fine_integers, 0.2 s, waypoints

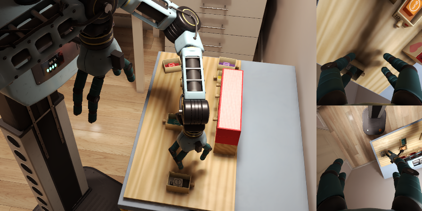R 336 -94 1312, 0 0 -100, 0 100 0, 112, tips 19 -66 131, 19 66 131, -19 66 131, -19 -66 131. L 435 130 878, -3 1 -100, 54 84 -1, 60, tips 18 39 131, 19 -38 131, -19 -38 132, -19 38 131. Base. Camera 718 -492 1873, -36 56 -74, 85 53 -1
33563,-9364,131236,2,-31393,7,11170,1858,-6584,13116,1857,6569,13122,-1857,6569,13122,-1857,-6569,13122,43526,12992,87838,-8723,-29859,-53,6043,1839,3851,13084,1857,-3812,13129,-1857,-3824,13159,-1857,3769,13088,0,0,0

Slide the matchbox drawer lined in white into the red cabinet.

33565,-9373,131230,4,-31387,-19,11170,1858,-6583,13117,1857,6567,13123,-1857,6567,13123,-1857,-6567,13123,45429,10162,87585,-1948,-31442,61,6066,1839,3855,13080,1857,-3841,13131,-1857,-3735,13116,-1857,3836,13166,11,-9,-1
